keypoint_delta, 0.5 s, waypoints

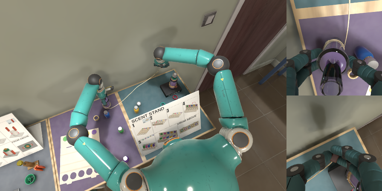R 101 849 708, 13 90 40, 99 -14 0, 2, tips 0 -13 145, 12 2 144, -12 11 147. L -286 929 484, -1 100 0, 28 0 -96, 40, tips 0 29 145, 12 -28 146, -12 -29 147. Base. Camera 1022, -3 87 49, 100 3 0

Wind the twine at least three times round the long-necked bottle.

R497500500505500498496502498t500508497i500500500m500486494 L500500500488500512513500487t500485495i500512497m500515497 B500500500
